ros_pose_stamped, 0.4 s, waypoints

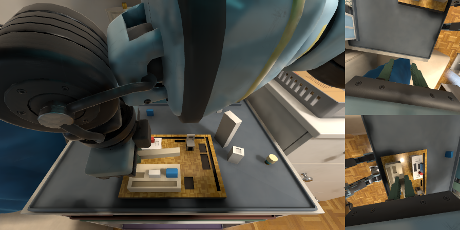R 352 79 142, 19 -1 -98, 98 8 18, 11. L 435 321 197, 1 -1 -100, -100 5 -1, 45. Base. Head 0 45. Camera 223 0 391, 71 0 -71, 0 -100 0
right_pose: {position: {x: 0.3519, y: 0.0791, z: 0.1419}, orientation: {x: 0.674, y: 0.733, z: 0.061, w: 0.071}}
right_gripper: {position: 0.0113}
left_pose: {position: {x: 0.4349, y: 0.3208, z: 0.1965}, orientation: {x: -0.688, y: 0.726, z: -0.006, w: 0.001}}
left_gripper: {position: 0.0451}
base: {forward: 0.0000, left: 0.0000, turn_left: 0.000}
head: {pan: 0.000, tilt: 0.787}

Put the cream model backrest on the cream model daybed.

right_pose: {position: {x: 0.3161, y: 0.0851, z: 0.0917}, orientation: {x: 0.699, y: 0.707, z: 0.066, w: 0.081}}
right_gripper: {position: 0.0093}
left_pose: {position: {x: 0.4351, y: 0.3208, z: 0.1965}, orientation: {x: -0.688, y: 0.726, z: -0.006, w: 0.002}}
